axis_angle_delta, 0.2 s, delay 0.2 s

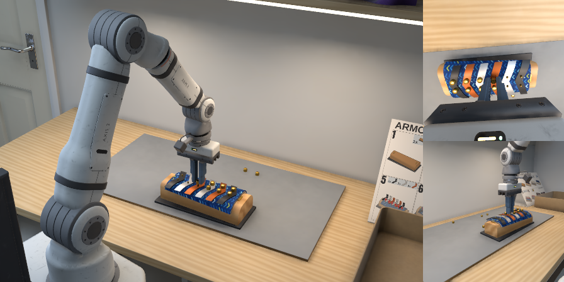R 495 8 106, 0 0 -100, -18 98 0, 12. Camera -480 -769 896, 70 53 -47, 61 -80 1

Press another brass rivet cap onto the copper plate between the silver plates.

position: 0.0 0.0 -1.6; gripper: 0.0
